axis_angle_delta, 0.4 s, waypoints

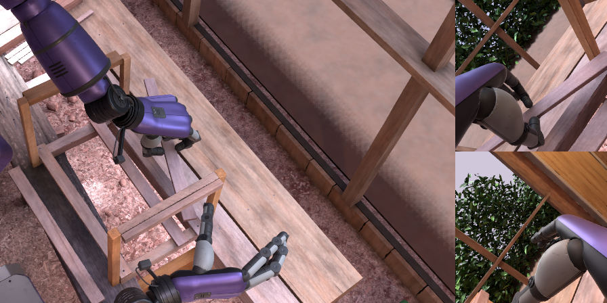R 784 -315 256, 86 50 -1, 50 -86 4, 168, tips 26 -19 216, 37 182 218, 7 183 219, -22 184 213, -49 181 180. L 818 55 98, 14 8 -99, -93 34 -11, 14, tips 30 -53 196, 30 -109 197, 11 -79 109, -17 -75 98, -39 -73 89. Camera 176 -742 1644, 42 37 -83, 79 -59 13

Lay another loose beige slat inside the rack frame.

right position: 0.0 0.0 0.0; rotation: -0.35 -0.06 -0.93 0.1; thumb: 0.0 0.0 0.0; middle: 0.0 0.0 0.0
left position: -7.7 -7.5 -0.1; rotation: 0.30 0.21 0.93 6.1; gripper: 0.0; thumb: 0.1 -1.2 -0.5; index: 0.2 1.2 -0.5; middle: 0.0 0.0 0.0; ring: 0.0 0.0 0.0; little: 0.1 0.0 0.1
